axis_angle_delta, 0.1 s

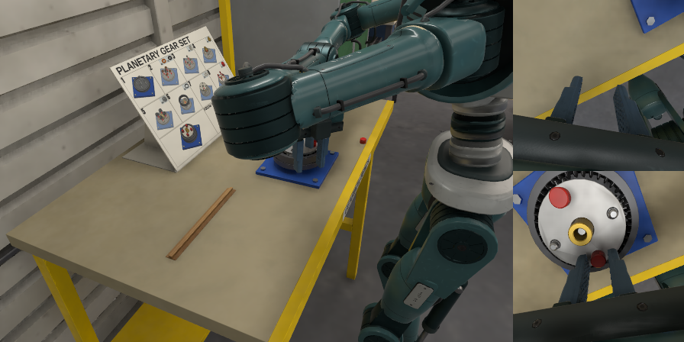R 322 5 82, 1 0 -100, -27 -96 -1, 24. L 272 182 131, 2 2 -100, -69 -73 -3, 40. Base. Camera 58 828 563, 39 -74 -55, -90 -44 -4

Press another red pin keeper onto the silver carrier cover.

right position: 0.0 0.0 0.2; rotation: -0.67 0.62 -0.41 0.2; gripper: 3.2
left position: 0.0 0.0 0.0; rotation: 0.80 0.55 0.23 0.1
base: 0.0 0.0 0.0
